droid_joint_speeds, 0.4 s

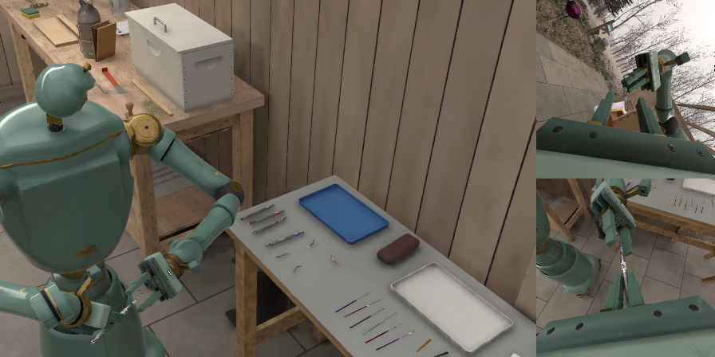R joints 90 20 -62 56 -108 115 -125, 588 -73 241, -23 64 -74, 85 50 18, 9. L joints 58 38 -66 106 30 2 -100, 551 -4 226, 49 -87 10, -57 -23 79, 40. Torso joints 286. Camera 1563 -346 1291, -67 47 -57, 56 83 2

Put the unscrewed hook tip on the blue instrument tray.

[0.00, 0.00, 0.00, 0.00, 0.00, 0.00, 0.00, 1.00, 0.01, 0.00, 0.01, 0.01, -1.12, -0.04, -0.95, 0.64, 0.000]
